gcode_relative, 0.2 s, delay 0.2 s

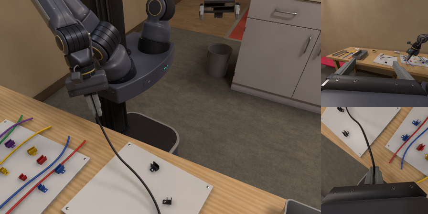R 217 -420 915, 27 -10 -96, -70 -71 -12, 5. L 395 47 1101, 38 -92 -7, -92 -37 -9, 110. Camera 683 -807 1429, -40 65 -65, 85 53 1

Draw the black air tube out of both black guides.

T1 G91 G1 X-0.7 Y5.3 Z-23.5 A0.5 B0.3 C0.3 S0.1
T2 G91 G1 X0.5 Y-0.2 Z-0.2
